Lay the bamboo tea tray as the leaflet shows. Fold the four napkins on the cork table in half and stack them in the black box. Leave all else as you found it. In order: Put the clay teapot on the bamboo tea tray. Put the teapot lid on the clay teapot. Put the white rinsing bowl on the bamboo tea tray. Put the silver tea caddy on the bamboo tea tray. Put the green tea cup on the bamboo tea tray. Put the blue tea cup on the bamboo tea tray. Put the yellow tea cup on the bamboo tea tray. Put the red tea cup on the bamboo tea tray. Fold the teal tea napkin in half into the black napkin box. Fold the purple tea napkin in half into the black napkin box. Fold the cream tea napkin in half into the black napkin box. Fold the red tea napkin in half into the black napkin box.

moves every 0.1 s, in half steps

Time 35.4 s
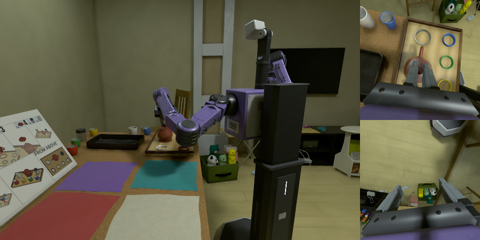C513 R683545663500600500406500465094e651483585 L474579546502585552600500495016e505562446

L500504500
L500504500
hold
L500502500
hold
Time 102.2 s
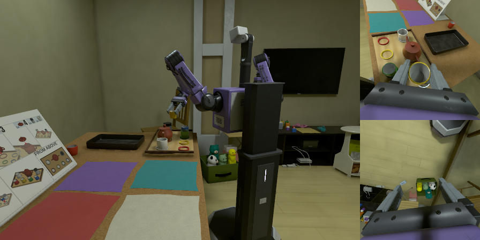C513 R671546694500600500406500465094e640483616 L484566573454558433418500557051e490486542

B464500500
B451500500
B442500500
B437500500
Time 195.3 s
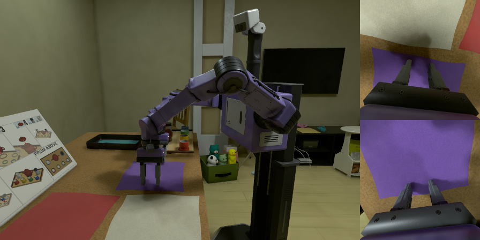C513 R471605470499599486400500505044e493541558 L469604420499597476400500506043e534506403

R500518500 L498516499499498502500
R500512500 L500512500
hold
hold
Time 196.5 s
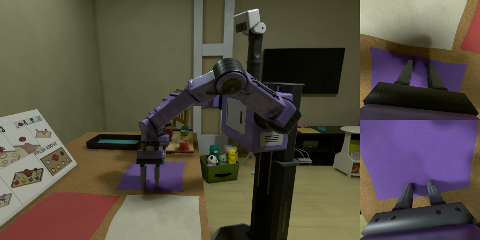C513 R471606470499599486400500505039e493542558 L469606420499597476400500505039e533507404

R500504500500500500495 L500504500500500500495
hold
R498504499500500500495 L500504500500500500495
hold
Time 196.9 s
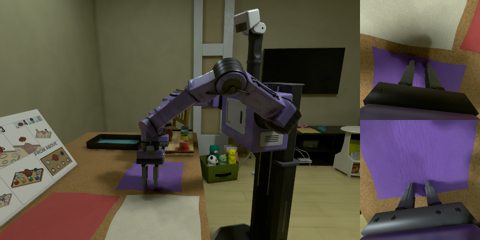C513 R472606470499599486400500505029e493542558 L469606420499597476400500505029e533507404

R498504499500500500494 L500504500500500500495
hold
L498504499500500500497
hold
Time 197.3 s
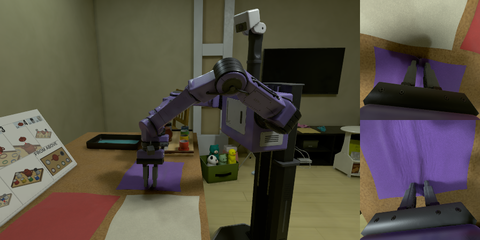C513 R472606470499599486400500505024e493542558 L469606420499597476400500505022e533507404

R497504501500500500495 L498504499500500500497
hold
R497504501500500500495 L498504499500500500495
hold
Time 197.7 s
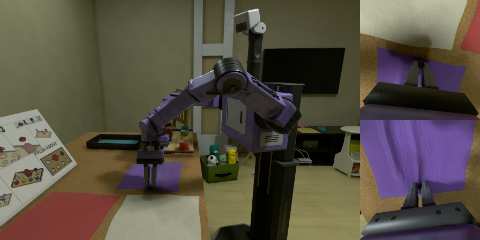C513 R472606470499599486400500505014e493542558 L469606420499597476400500505014e533507404

R497504501500500500494 L498504499500500500494
hold
R500504500500500500495 L498504499500500500495
hold
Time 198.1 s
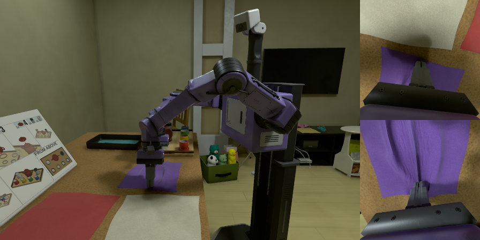C513 R471606469499599486400500505002e493542558 L469606420499597476400500505002e533507404

R500504500
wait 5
R500498500 L498496499
R500490500 L498486499
R500476500501502498500 L499470497
R499458502 L501450498
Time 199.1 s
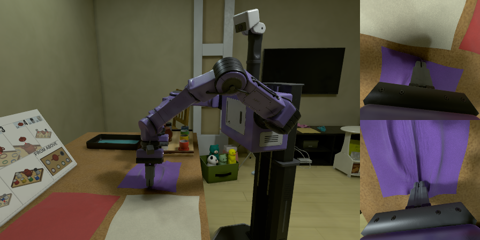C513 R471605469499599486400500505002e493541558 L469604420499597476400500505002e534506404

R501436503 L503430499
R502420501e504462502 L502416501
R500406500e504458500 L498406499
R497400496500502500500 L493400496497502501500
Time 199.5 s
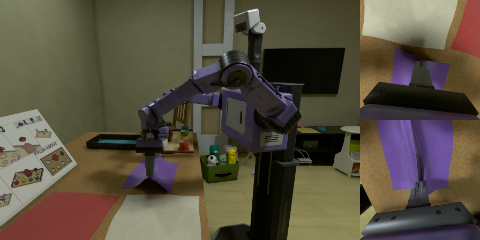C513 R471594470499599486400500505002e494536558 L469593420498597476400500505002e538501403

R493398492498506499500 L482400491496506503500
R488400487496510498500 L471400487493512505500e520478501
R481406479493516496500 L454406481491516509500
R476414472490520497500 L440414476489520512500
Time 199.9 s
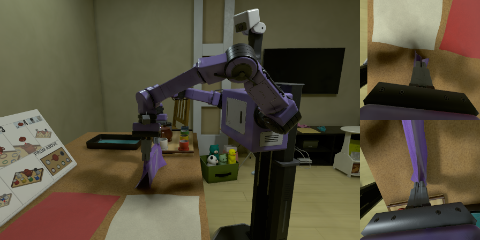C513 R470579468500599484400501510002e495528557 L465578418495596474400498510002e541497403

R473430466488524496500 L429430472486522518500
R470446462487528498500 L422444472485526520500
R466460460487528498500 L418458471485526521500
R466470458487530498500 L416468471485528521500
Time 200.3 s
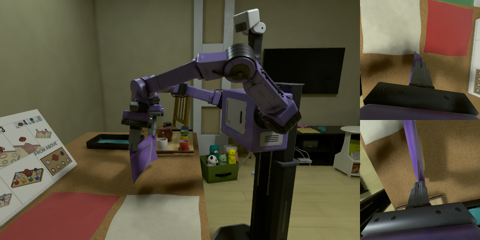C513 R465569463499598479403504523002e496524552 L454568414483593469403490522002e540497405

R464478457487530498500e499502466 L414476471486528522500
R463482454487532500500 L414482471485528524500
R462486451487532500500 L413484473487526525500
R462488451486532502500 L413486473489526526500e481528493
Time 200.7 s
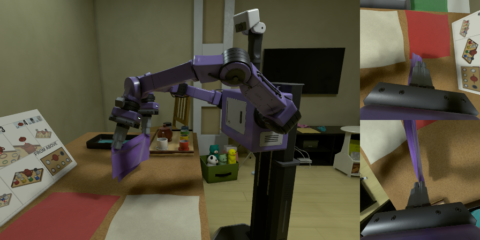C513 R460566456496596473408507538002e496524547 L441565410468588465409482537002e538500405

R463490450484532501500 L412486475489526526500e481534488
R461490449486532502500 L412488475491528527500e481534488
R458490447486534502500 L412490475493528528500e483532489
R457492444485534503500 L413490476493526528500e482534491
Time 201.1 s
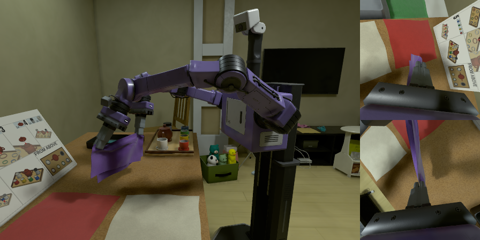C513 R454565448491594467415510552002e496524541 L428563406452582467418472550002e534505404

R457492444485534503500 L413490476494526529500
R455494443484534505500 L414492479496526529500
R455494443486534506500 L413492480498526530500
R454494441486534506500 L414494479499524529500
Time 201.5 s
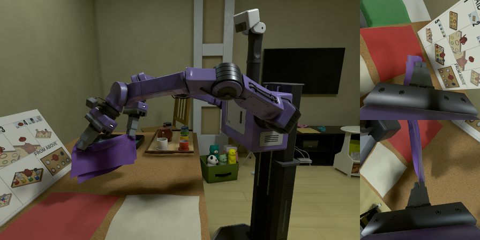C513 R447563439482591462426513566002e498524533 L415561403437573472430463561002e531511403

R454494441486534506500 L418494480500522527500
R457494444487532507500 L421496482500522527500
R460498450487528507500 L432496483501518525500
R467498459490524506500 L444496487501516521500
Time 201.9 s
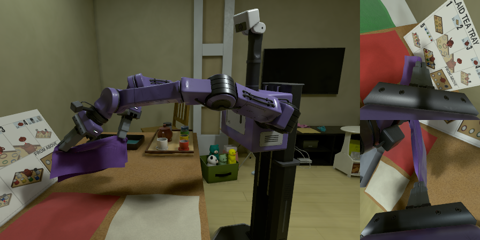C513 R440563431473588460437516576002e501525522 L402561400426564480443455568002e527519404

R473498468493518505500 L458496490501512516500
R482498477495514504500 L470496493501508512500
L482498495
L490500497
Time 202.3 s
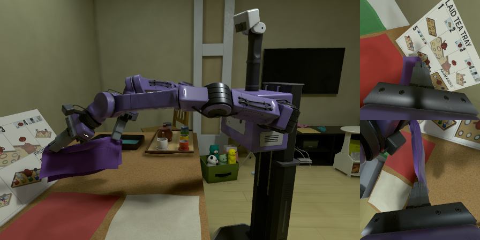C513 R437562426468586459444517581002e504527515 L397560399420559485450451571002e525525405

R498500499
hold
hold
hold
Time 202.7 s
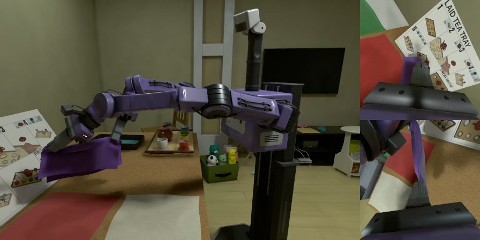C513 R436562426467585460444517581002e505527515 L396560399420558485450450571002e524525405

hold
hold
hold
hold
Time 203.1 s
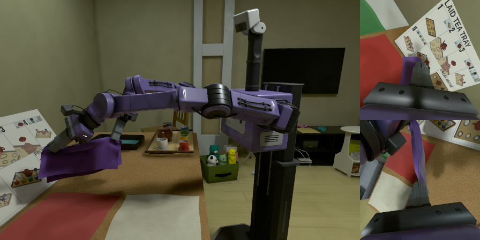C513 R436562426467585460444517581002e505527515 L396560398420558485450450571002e524525405

hold
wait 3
B500500497
B500500488
B500500474
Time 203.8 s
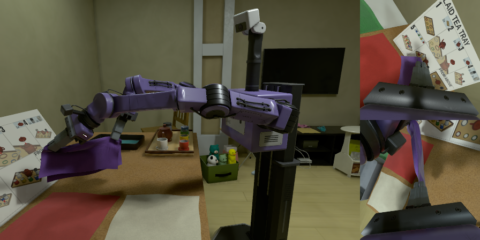C513 R435563429466585460446517582002e505527516 L395560402420558487452450572002e523525406

L497500505 B500500460
R498498508 B500500449
L496500507 B500500439
L498498504 B500500431
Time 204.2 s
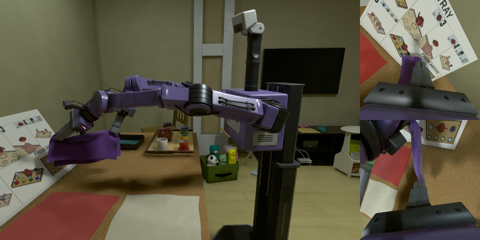C513 R427563454461585466459517589002e508527528 L383560433419558499463450578002e512525417

R501498503 L498498504 B500500424
L500498504 B500500420
L500498504500502500500 B500500418
B500500418
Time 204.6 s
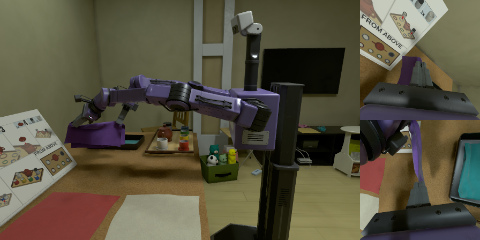C513 R422562493454585475480517596002e518527546 L375560483421558517482450585002e497526437

B500500420
B500500424
B500500430
B500500439
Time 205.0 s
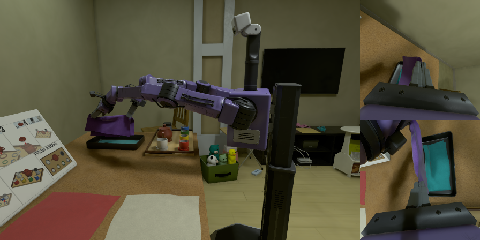C513 R426562529450585485500517598002e531527562 L377560529426559534500450587002e487526460

L499500497 B500500449
B500500461
R500500496 L498500495 B500500473
L498500495 B500500487
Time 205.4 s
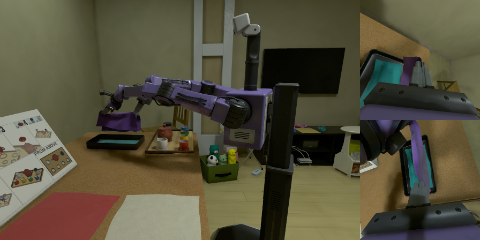C513 R431562546449585490510517598002e540527569 L382560551430559541509450586002e484526473

R499500493 L497500492
hold
hold
hold
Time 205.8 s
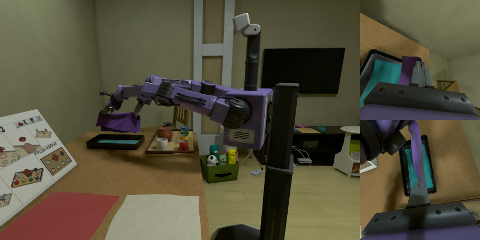C513 R430562545449585491510517598002e540527568 L382560550430558541509450586002e483526473

L500500500499498502500
hold
L500500500
hold
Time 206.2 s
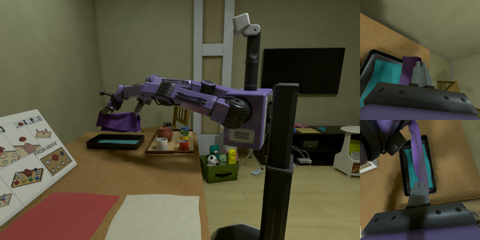C513 R430562545449585491510517598002e540527568 L382560550429558541509450586002e484525472

hold
hold
hold
hold
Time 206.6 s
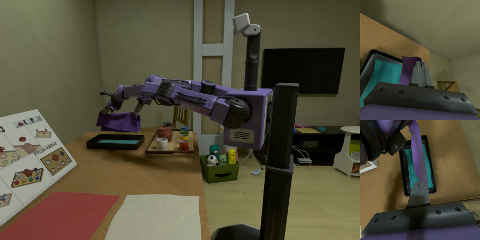C513 R430562545449585490510517598002e540527568 L382560550429558540509450586002e484525473

hold
hold
hold
hold
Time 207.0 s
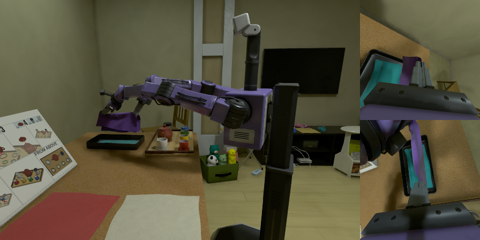C513 R430562545449585490510517598002e540527568 L382560550429558540509450586002e484525473

hold
hold
hold
hold
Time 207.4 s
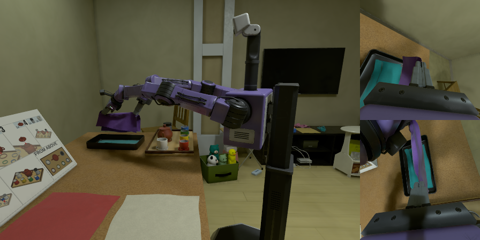C513 R430562545449585491510517598002e540527568 L382560550429558540509450586002e484525473

hold
hold
R499500493 L499500493
R498500486497500501500 L498500486498500499500
R497500471495500502500 L496500473496500500500
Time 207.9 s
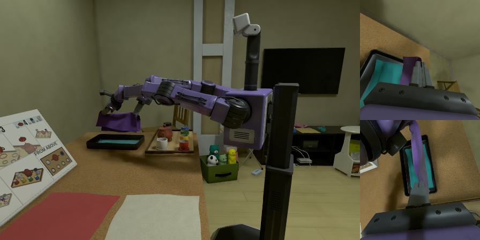C513 R430563544449585490510518598002e540527568 L382560549430558540509451587002e483525472

R496500460491500504500 L495502461494500499500
R494500445488500505500 L494502450492502498500
R494502434486500506500 L493506440490502497500
R493502427486500506500 L492508433488504496500
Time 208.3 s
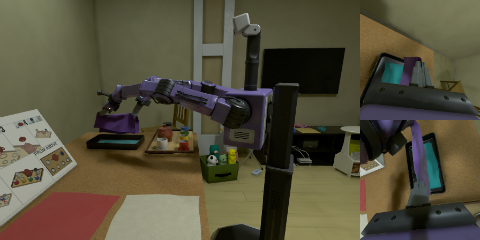C513 R429563536447583485510524597002e539527566 L381561542430561538509454589002e483523467

R491504421484502505500 L490510427487504498500
R491506421483502507500 L491514426486504497500
R491510421483502507500 L493520427486504497500
R491518430484502510500 L494530434484502496500
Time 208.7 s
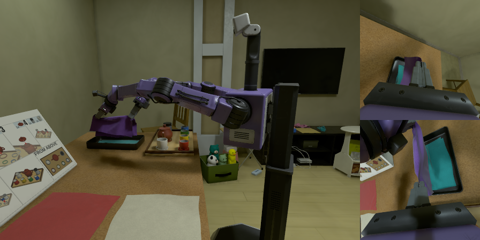C513 R428564525444580479510532594002e539528561 L380563531432564535510461591002e482521459

R493526440485504508500 L493542443484502496500
R496530455487502507500 L495548457
R498530470490502506500 L496548473490502497500
R499524484 L497540483494500499500
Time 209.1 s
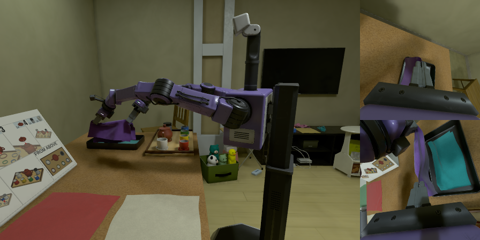C513 R427568517440576475510538592002e538530561 L379570524434568532510466594002e481522455

R499520493 L497528492
R501512498 L499516497
hold
hold
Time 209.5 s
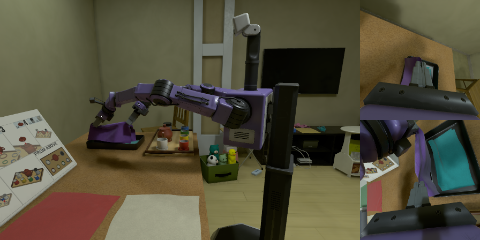C513 R427570517440576474510539592002e538531561 L379573523434568531510467594002e480523455

hold
hold
hold
hold
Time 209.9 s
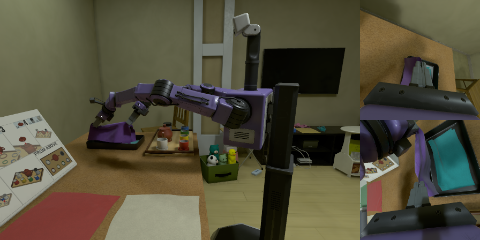C513 R427570517440576474510539591002e538531561 L379573523434568531510467594002e480523455

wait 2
R503498508 L499500506
R503498515500502500500 L500502513
R503504524e504500527 L500508522
R504510527e504506531 L500516527
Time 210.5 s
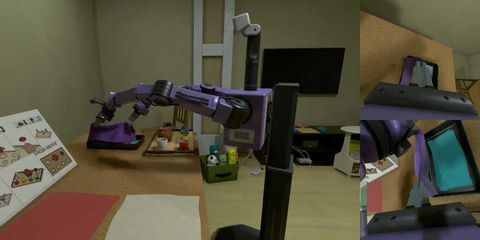C513 R427570518440575474510539591002e538531563 L379573525434568531510468594002e480523456

R503522524 L501528525
R503532520 L501538521
R502540514 L500544513501500503500e495524511
R503546513 L499548511
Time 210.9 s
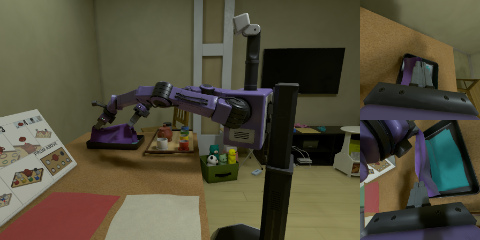C513 R427574521440575474510539591002e538533566 L379578528434568531510468594002e480526459

R503548511501498498500 L499550511
R503550511 L499548511
R504548513 L500548513
R504548518501498498500 L500544518501500503500
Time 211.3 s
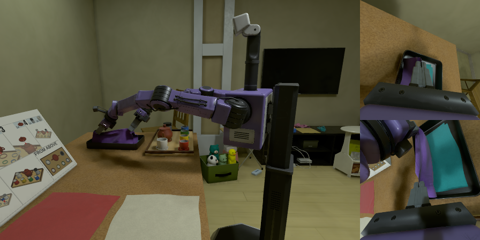C513 R427582523440576474510539592002e538536568 L379586529433568531510467594002e480529461

R504546522502498496500 L502542521503498504500
R504544527 L501538525
R505542530502500496500 L503536529502498505500
R506540532502500496500 L502532530502498505500
